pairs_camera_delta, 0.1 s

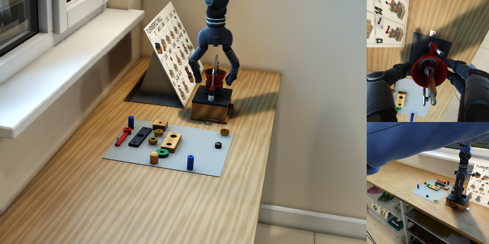R 101 -147 1947, -1 91 41, 100 2 -1, 78, tips 0 -51 176, 15 50 178, -15 50 178. Base. Camera 814, 6 -90 -42

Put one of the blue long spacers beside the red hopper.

position x=+1 y=-13 z=-7 grip=+1 thumb thumb_x=+0 thumb_y=+0 thumb_z=+0 index index_x=+0 index_y=+1 index_z=+0 middle middle_x=+0 middle_y=+1 middle_z=+0 | base forward=+0 left=+0 turn_left=+0.0
